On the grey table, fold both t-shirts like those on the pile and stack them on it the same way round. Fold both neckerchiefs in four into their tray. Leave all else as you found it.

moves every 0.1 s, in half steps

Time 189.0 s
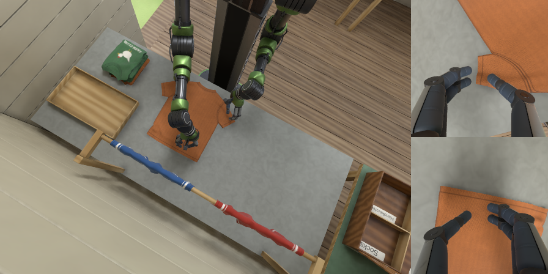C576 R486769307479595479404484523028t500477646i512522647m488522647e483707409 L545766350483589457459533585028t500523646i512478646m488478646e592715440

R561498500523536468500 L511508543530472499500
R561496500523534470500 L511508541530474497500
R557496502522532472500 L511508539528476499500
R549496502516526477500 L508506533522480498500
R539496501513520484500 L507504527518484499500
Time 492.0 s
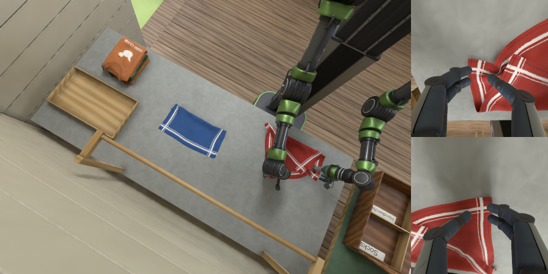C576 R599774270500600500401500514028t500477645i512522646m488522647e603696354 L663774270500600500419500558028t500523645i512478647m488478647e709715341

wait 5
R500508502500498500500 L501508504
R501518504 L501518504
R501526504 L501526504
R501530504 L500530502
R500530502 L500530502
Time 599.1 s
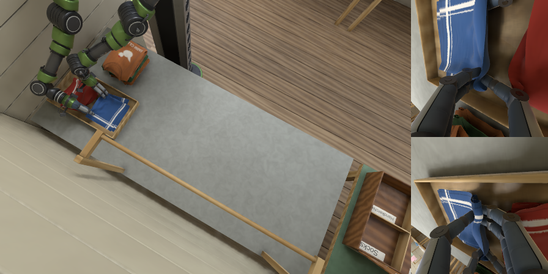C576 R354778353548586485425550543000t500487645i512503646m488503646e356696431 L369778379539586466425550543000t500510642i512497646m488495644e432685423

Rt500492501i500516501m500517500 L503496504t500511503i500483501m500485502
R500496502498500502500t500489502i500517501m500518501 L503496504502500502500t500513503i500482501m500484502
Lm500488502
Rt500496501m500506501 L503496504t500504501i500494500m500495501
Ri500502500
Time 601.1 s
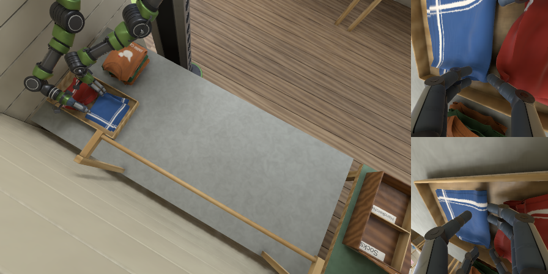C576 R348775355545588485423547544027t500477646i512522647m488521647e356698435 L364775383530592473420539545027t500523646i512479646m488479647e436689425

R478468514499500504500 L488468512509500517500
R480466514 L492464512509500517500
R482466513499500504500 L497462509509500515500
R484466513501500504500 L501462508508500513500
R486466511501502506500 L505462507506500511500
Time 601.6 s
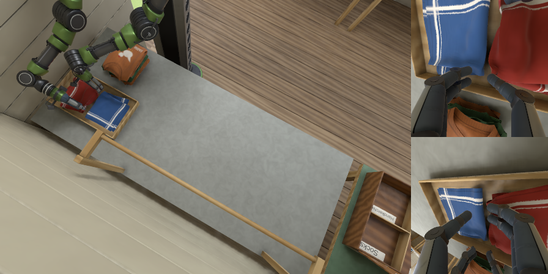C576 R343769358543589484422545544027t500477646i512522647m488521647e357701439 L362769385520596478416528547027t500523646i512479646m488479647e442694426

R488466510501502506500 L507462507506500511500
R490466510501502506500 L509462507506500511500
R490464510501500506500 L511462506506500511500
R490464510501500506500 L511462504506500511500
R490464510501500506500 L513462504506500511500
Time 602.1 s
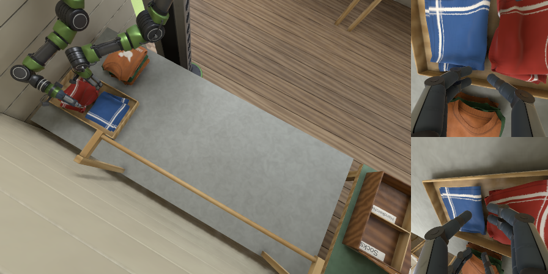C576 R341763359539591485421542545027t500477646i512522647m488521647e358702442 L363762386514597482415521548027t500523646i512479646m488479647e447698427

R491464510501502506500 L514460502506500511500
R493464507501502506500 L519460503506500509500
R495466507501500506500 L520460501506500509500
R497470507501500506500 L522462500506500509500
R499474506 L520468499
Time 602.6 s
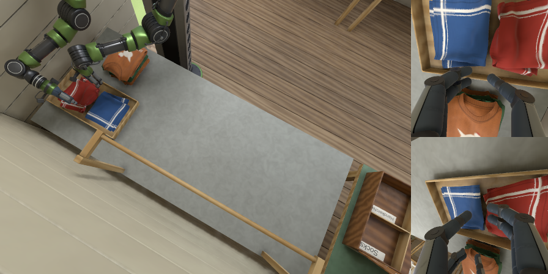C576 R339756360535592485420538545027t500477646i512522647m488521647e360704443 L366754386506599486414513549027t500523646i512479646m488479647e453702428

R499480504 L516474499503500506500
R500486502
hold
hold
hold
R497496505501500506500t500496500i500504500m500504500 L508494501
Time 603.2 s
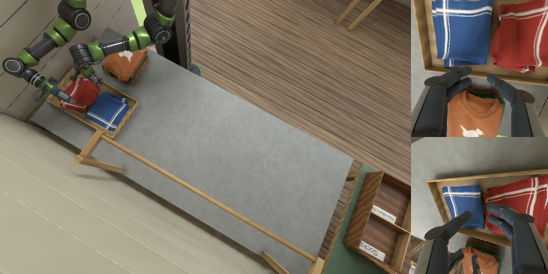C576 R338755360535593485419538545027t500477646i512522647m488521647e360704444 L367752386505599487413511549027t500523646i512479646m488479647e455703428

R491494508502502510500t500488500i500512500m500512500 L516490499
R482494511505502517500t500480500i500520500m500520500 L526484500
R476492512506502523500t500476500i500525500m500525500 L536480498
R468492516509502529500t500474500i500526500m500526500 L544476497
R462492517510502533500t500482499 L550474496
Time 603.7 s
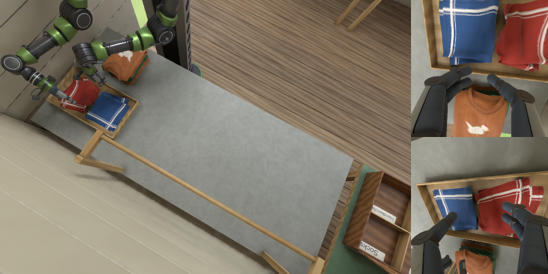C576 R334754363522597488416525548088t500447646i512552647m488552648e361705445 L372749385505599487413511549027t500523646i512479646m488479647e458705429

R461492519510504535500m500510499 L554470495
R459494519510504535500 L558472494
R461494519510504535500 L560470494
R460496517510502537500 L560472494
R462496515510502537500 L559472492
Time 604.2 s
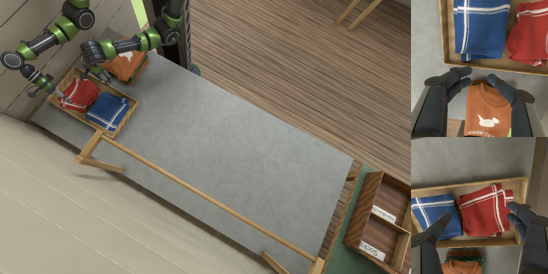C576 R325753366500600495414502550100t500441645i512557647m488558647e363706446 L383744384504599487413510549027t500523646i512479646m488479647e464708430

R462498515510502537500 L561474492
R460498515510504535500 L563472491500500502500
R458502515509504531500 L565472489
R456506516507504529500 L567472489501500504500
R456510516507502527500 L569472488501500504500
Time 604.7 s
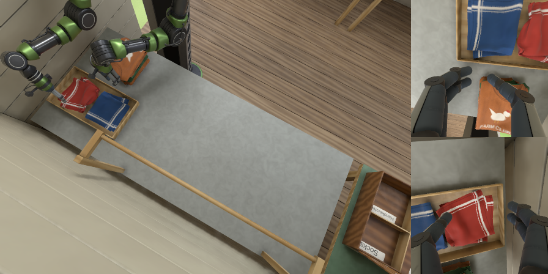C576 R316754369478598501417481552100t500441645i512558647m488558647e365706446 L395739382503599487413509549027t500523646i512479646m488479647e471710432

R456516516507502527500 L571474488501500506500
R456518516509502527500 L573474486501500506500
R460522513509502527500 L572474484501500506500
R463524510509502527500 L572476484
R473524509507502527500 L575478485501500504500
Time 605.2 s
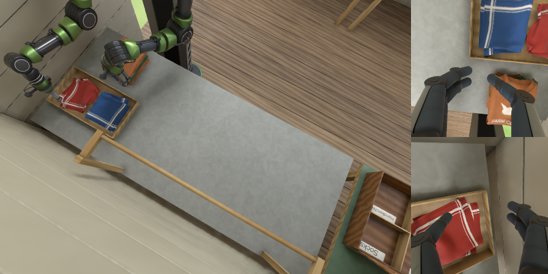C576 R307758371462592506422464551100t500441645i512558647m488558647e365707447 L408734379499599488413505549027t500523646i512479646m488479647e478712434

R481526505506502525500 L575480485501500506500
R489524504505502519500 L575482485
R492522501 L573484486501500506500
R496522501501500506500 L575486485
R498524500 L572488484501500504500
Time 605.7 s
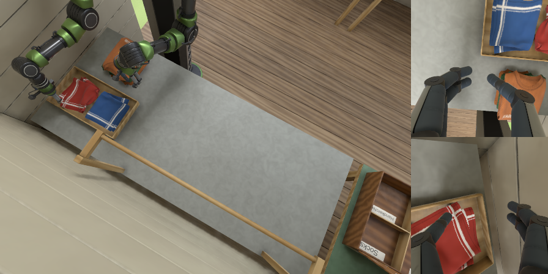C576 R305763371453588509427455551100t500441645i512558647m488558647e367707447 L422731375495599488413502549027t500523646i512479646m488479647e484714436

R500524500 L570490484
R502522500 L565492487499500504500
R502518500 L553494489
R502514502 L541494493
L528496495
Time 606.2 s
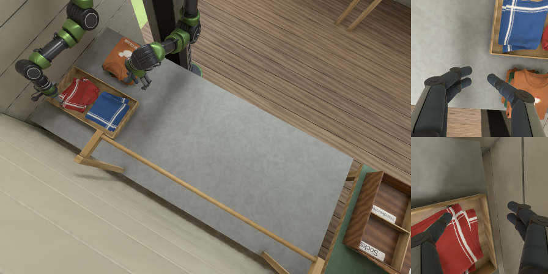C576 R304767371452588509427455551100t500441645i512558647m488558647e367707447 L432730373493599488413500549027t500523646i512479646m488479647e488714438

hold
R500500502
hold
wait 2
R502500502
R500504502
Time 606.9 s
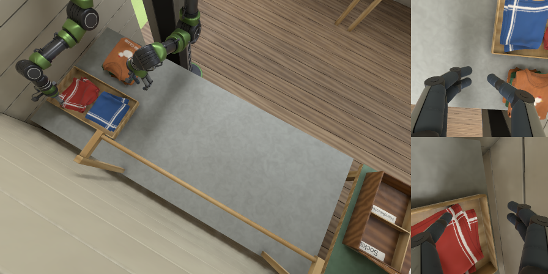C576 R304768371453588509427455551100t500441645i512558647m488558647e367707447 L433729373493599488413500549027t500523646i512479646m488479647e489714438

R500510502
R498512502
R498514500
R498514500
R498514500
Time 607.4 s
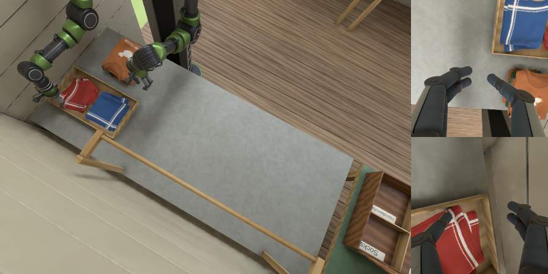C576 R304770371453588509427455551100t500441645i512558647m488558647e366707446 L433729373493599488413500549027t500523646i512479646m488479647e489714438

R498514502
R498512502
R498510502
R500510502
R500510502
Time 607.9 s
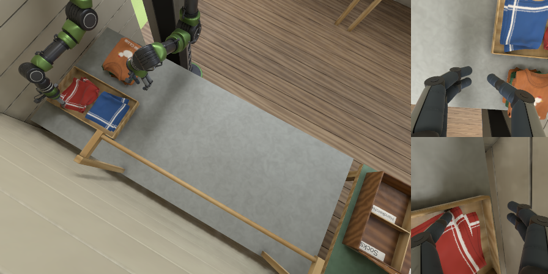C576 R303773371453588509427455551100t500441645i512558647m488558647e366707446 L433729373493599488413500549027t500523646i512479646m488479647e489714438

R502508502
R502508502
R502506502
R502508502
R502508502
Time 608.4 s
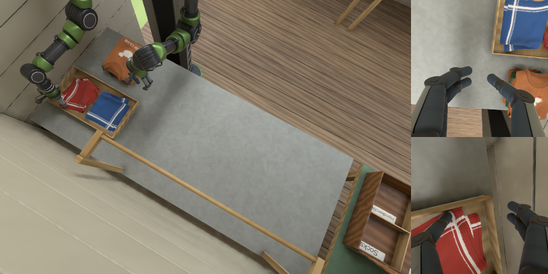C576 R303775371452588509427455551100t500441645i512558647m488558647e366707446 L433729373493599488413500549027t500523646i512479646m488479647e488714438

R502508502
R500508502
R502498502
hold
hold
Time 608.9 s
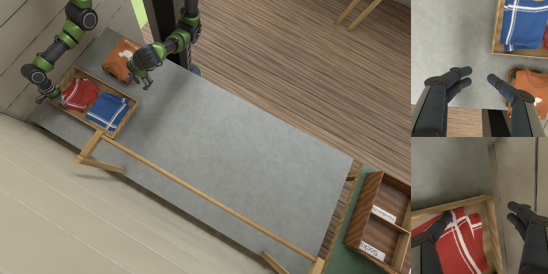C576 R303775371453588509426455551099t500441645i512558647m488558647e366706446 L433729373493599488413500549027t500523646i512479646m488479647e489714438

hold
hold
hold
hold
hold
hold
hold
hold
hold
hold
hold
hold
hold
hold
hold
Rt500499501
hold
hold
hold
hold
Rt500500499
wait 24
R498500502
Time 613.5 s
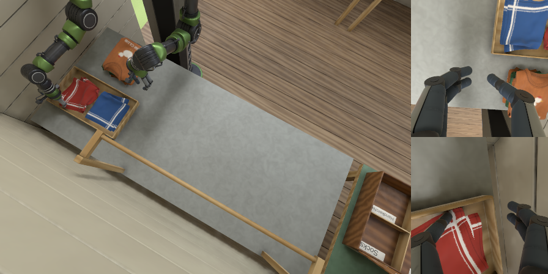C576 R303775371453588509426455551100t500441645i512558647m488558647e366707446 L433729373493599488413500549027t500523646i512479646m488479647e489714438

R495500505
R491502508
R490500510
R490498512t500500501
R490498514
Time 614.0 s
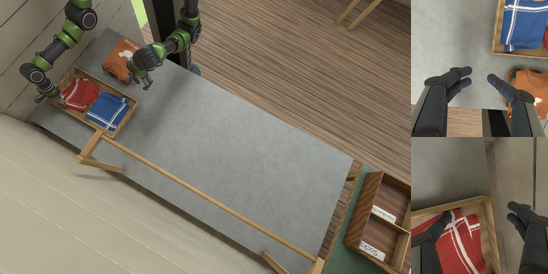C576 R302775372453588509426455551101t500440645i512558647m488558647e365706446 L434729373493599488413500549027t500523646i512479646m488479647e489714438

R490496514
R490496512
R490496512t500501500
R490496510
R488498512
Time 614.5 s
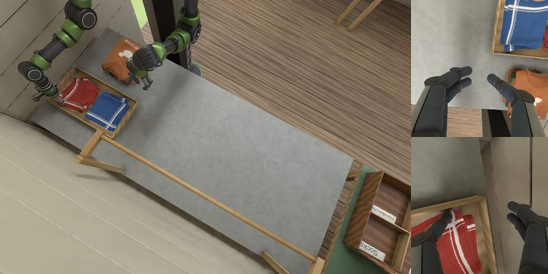C576 R300775374453588509426455551100t500441646i512558647m488558647e365707447 L433729373493599488413500549027t500523646i512479646m488479647e489714438

R488498512
R488500512
hold
hold
hold
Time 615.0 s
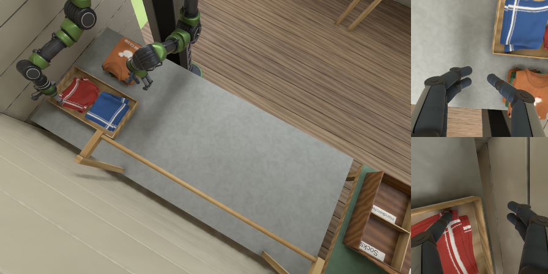C576 R298775376453588509426455551100t500441645i512558647m488558647e364707447 L433729373493599488413500549027t500523646i512479646m488479647e488714438

Rt500500499
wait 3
R500500502
R500502502
R498504502
R498504502t500500501
R495504505
R493502505
R491500508
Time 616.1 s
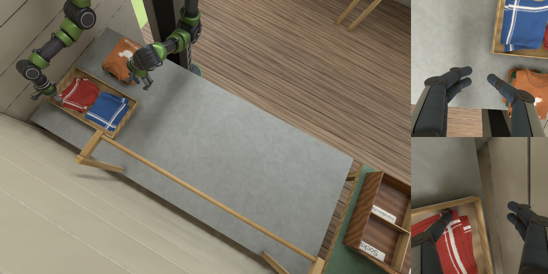C576 R297775376453588508426456551100t500441646i512558647m488558647e363706447 L434729373493599488413500549027t500523646i512479646m488479647e489714438

R490500510
R488500510
R490498510
R490498510
R491496510
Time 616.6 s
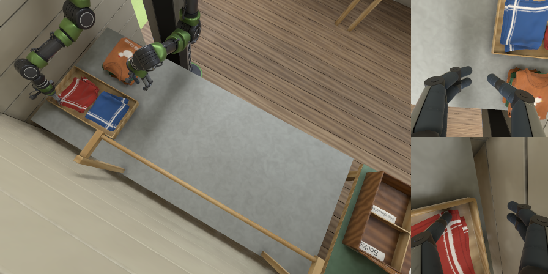C576 R295775377453588508426456551100t500440646i512558647m488558647e363706448 L433729372493599488413500549027t500523646i512479646m488479647e488714438

R493496507t500501500
hold
hold
hold
hold
R502492502
